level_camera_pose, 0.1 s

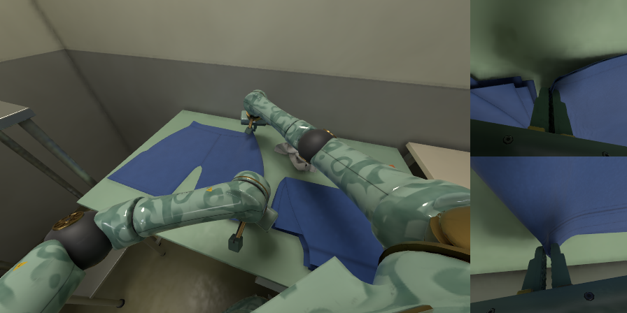R 88 457 655, 5 89 45, -99 0 11, 8. L 65 451 206, 21 94 26, -75 -1 66, 3. Base. Head -25 45. Camera 1308, 0 71 71, 100 0 0
R522614414505589545401500511008 L516613301521594526425499566003 B500500500 E500500

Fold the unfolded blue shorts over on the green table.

L516613301521594526425499566001
